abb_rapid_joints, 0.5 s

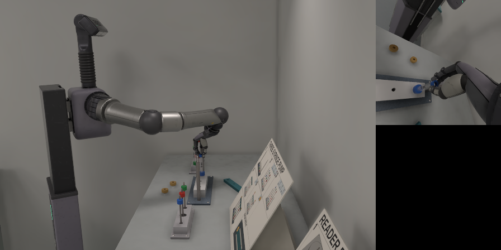R joints 74 68 103 80 -59 -95 -101, 439 -300 135, 0 0 -100, -39 92 0, 10, tips 12 27 104, 20 48 106, 5 50 105, -9 36 47. Torso joints 803. Base. Camera -221 -1709 604, 39 90 -21, 91 -40 -4
MoveAbsJ [74.1,68.4,103.5,79.8,-59.4,-95.4,-101.0], vmax, fine, tool0;
g_MoveTo 9.7;
Set_thumb [12.0,26.8,104.2];
Set_index [20.0,48.3,105.7];
Set_middle [4.7,49.8,105.0];
Set_ring [-8.7,35.8,46.8];
Set_torso [802.8];
Set_base [0.0,0.0,0.0];

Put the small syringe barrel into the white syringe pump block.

MoveAbsJ [73.2,88.5,99.0,105.0,-66.6,-54.4,-46.6], vmax, fine, tool0;
g_MoveTo 0.0;
Set_thumb [12.3,40.0,100.3];
Set_index [19.0,42.3,103.6];
Set_middle [5.3,44.3,103.1];
Set_ring [-8.6,35.8,46.7];
Set_base [0.1,0.0,0.0];
